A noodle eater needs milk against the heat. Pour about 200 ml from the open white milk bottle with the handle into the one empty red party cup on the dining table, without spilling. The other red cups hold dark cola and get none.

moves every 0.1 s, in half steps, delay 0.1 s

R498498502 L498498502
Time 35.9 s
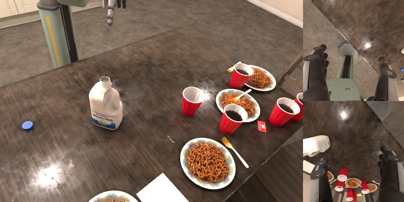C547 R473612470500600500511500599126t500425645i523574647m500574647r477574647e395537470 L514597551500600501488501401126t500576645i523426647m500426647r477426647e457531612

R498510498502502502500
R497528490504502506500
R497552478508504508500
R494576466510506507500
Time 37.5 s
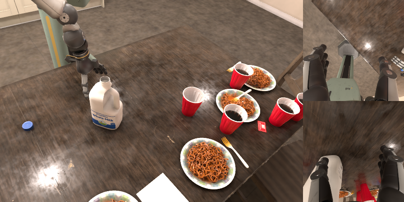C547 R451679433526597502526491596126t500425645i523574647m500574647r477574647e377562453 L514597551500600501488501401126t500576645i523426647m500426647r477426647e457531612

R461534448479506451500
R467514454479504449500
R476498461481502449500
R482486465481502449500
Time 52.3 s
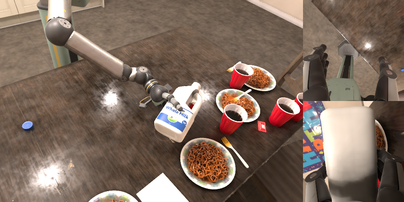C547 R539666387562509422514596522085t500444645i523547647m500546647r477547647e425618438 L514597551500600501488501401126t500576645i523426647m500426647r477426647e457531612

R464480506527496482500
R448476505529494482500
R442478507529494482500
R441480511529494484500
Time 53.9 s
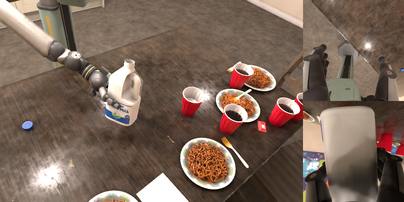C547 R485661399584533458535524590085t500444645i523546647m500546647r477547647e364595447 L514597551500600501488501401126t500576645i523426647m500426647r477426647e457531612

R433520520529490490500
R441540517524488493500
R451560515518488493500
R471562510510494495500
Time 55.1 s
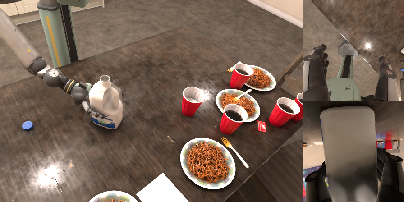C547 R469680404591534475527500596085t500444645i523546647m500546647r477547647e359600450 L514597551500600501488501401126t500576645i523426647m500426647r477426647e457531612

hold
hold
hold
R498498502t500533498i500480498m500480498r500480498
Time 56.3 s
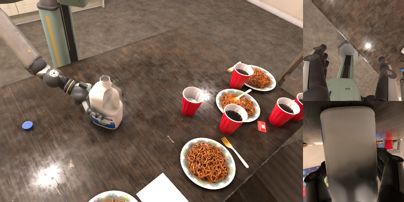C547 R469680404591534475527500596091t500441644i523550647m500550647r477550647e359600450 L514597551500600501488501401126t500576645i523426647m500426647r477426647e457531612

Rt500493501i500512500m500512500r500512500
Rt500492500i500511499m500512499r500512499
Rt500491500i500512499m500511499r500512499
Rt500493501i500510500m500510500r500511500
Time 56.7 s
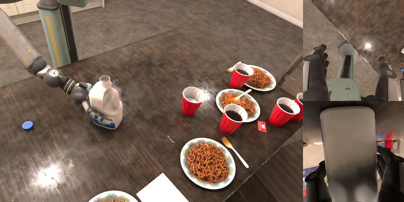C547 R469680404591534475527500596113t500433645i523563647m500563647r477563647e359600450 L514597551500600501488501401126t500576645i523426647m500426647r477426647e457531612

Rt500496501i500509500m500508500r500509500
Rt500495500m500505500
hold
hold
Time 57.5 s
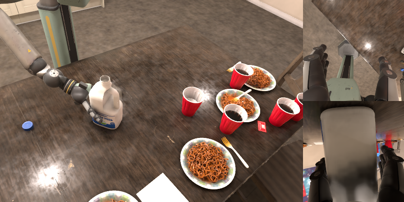C547 R469680404591534475527500596126t500424645i523574647m500574646r477574647e359600450 L514597551500600501488501401126t500576645i523426647m500426647r477426647e457531612

hold
R496496502
R486494505
R474490509e479496515
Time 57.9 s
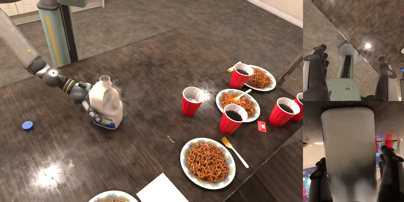C547 R468680404591534475526500596126t500424645i523574647m500574646r477574647e359599450 L514597551500600501488501401126t500576645i523426647m500426647r477426647e457531612

R457486514
R441482519
R423478522
R415474525
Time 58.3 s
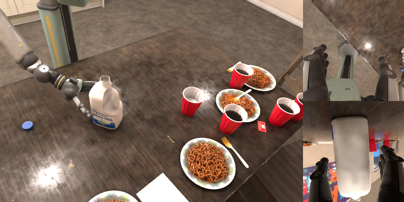C547 R457677408590535475527500596126t500424645i523574647m500574646r477574647e352596456 L514597551500600501488501401126t500576645i523426647m500426647r477426647e457531612

R415474525
R421476523
R441482517e484474527
R461490512e500476508
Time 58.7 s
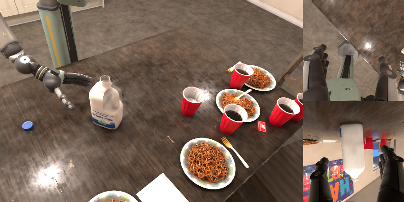C547 R440671412590535475527500596126t500424645i523574647m500574646r477574647e343588466 L514597551500600501488501401126t500576645i523426647m500426647r477426647e457531612

R480494507e506486500
R494496502500500498500e504496498
hold
hold
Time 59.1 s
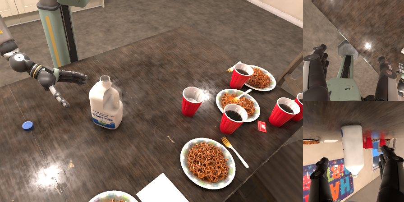C547 R436671413591534475527500596126t500424645i523574647m500574646r477574647e343584468 L514597551500600501488501401126t500576645i523426647m500426647r477426647e457532611

hold
hold
hold
R500500502
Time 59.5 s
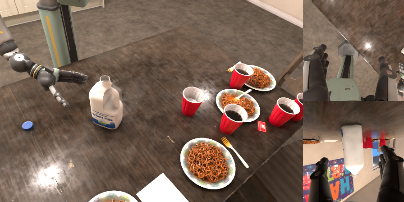C547 R436671413591534475527500596126t500424645i523574647m500574646r477574647e343584467 L514597551500600501488501401126t500576645i523426647m500426647r477426647e457531611

hold
hold
hold
hold
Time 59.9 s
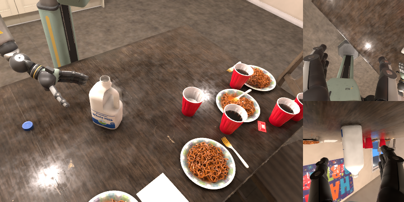C547 R436671413591534475527500596126t500424645i523574647m500574646r477574647e343584467 L514597551500600501488501401126t500576645i523426647m500426647r477426647e457531611

hold
hold
hold
hold
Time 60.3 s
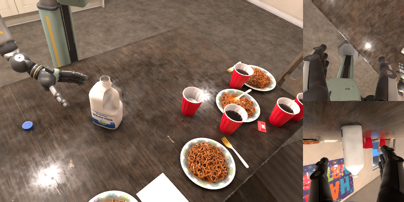C547 R436671413591534475527500596126t500424645i523574647m500574646r477574647e344584467 L514597551500600501488501401126t500576645i523426647m500426647r477426647e457531611

hold
hold
hold
hold
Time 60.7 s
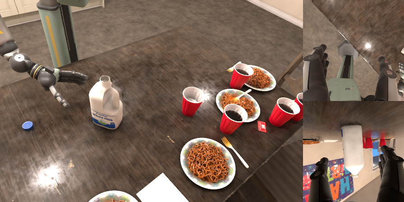C547 R436671413591534475527500596126t500424645i523574647m500574646r477574647e344584467 L514597551500600501488501401126t500576645i523426647m500426647r477426647e457531611

hold
hold
hold
hold
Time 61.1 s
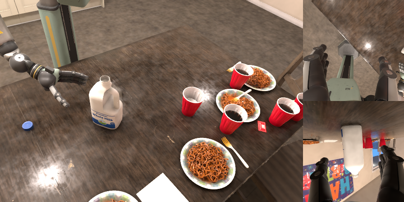C547 R436671413591534475527500596126t500424645i523574647m500574646r477574647e344584467 L514597551500600501488501401126t500576645i523426647m500426647r477426647e457531611

done
